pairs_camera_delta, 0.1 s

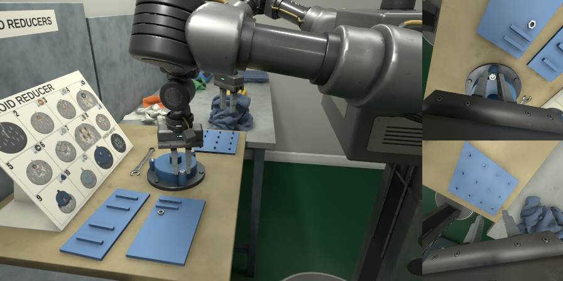R 61 -120 1040, 0 90 43, -59 -35 73, 42. L -77 75 766, 0 90 43, -99 5 -10, 21. Base. Camera 1306, 0 -90 -43

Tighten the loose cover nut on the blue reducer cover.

R: position x=+0 y=+0 z=+0 grip=+1 | L: position x=+0 y=+0 z=+0 rotation rx=+0.0 ry=-22.1 rz=-10.6 grip=-21 | base forward=+0 left=+0 turn_left=+0.0
